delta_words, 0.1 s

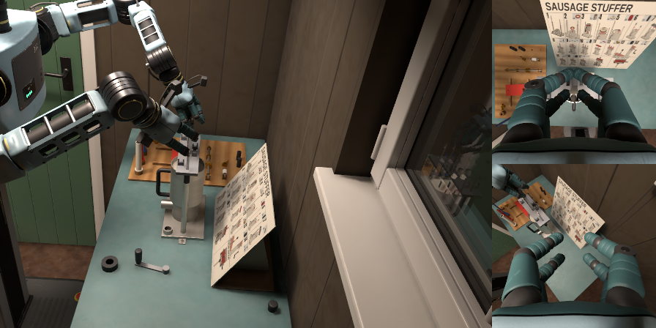R -72 545 850, 43 71 56, 79 0 -61, 28, tips 19 -22 131, 19 22 131, -19 22 131, -19 -23 131. L -61 703 1212, 49 87 5, 6 2 -100, 0, tips 19 6 130, 19 -7 130, -19 -13 131, -19 12 131. Base. Camera 1870, 7 57 82, 99 -13 0

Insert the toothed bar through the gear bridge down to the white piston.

R right 0 tipaway 0 open 1i500500500m500501500r500500500 L left 1 down 5 tipaway 0 open 1t500499500i500503498m500516492r500484492 B500500500
